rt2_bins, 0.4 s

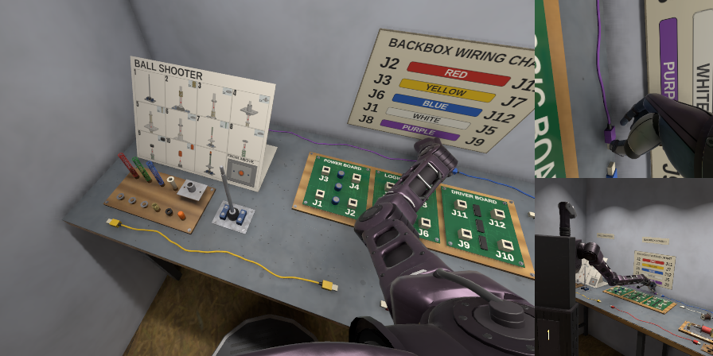R 510 -599 848, 1 -65 -76, 99 -11 11, 16, tips 12 19 105, 13 59 105, 5 36 63, -8 34 55, -18 33 50. Base. Camera 123 -17 1423, 58 -11 -81, -19 -98 0

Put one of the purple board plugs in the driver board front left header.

0 127 125 119 128 128 128 205 128 128 128 128 128 128 128 128 128 128 128 128 128 128 128 128 128 128
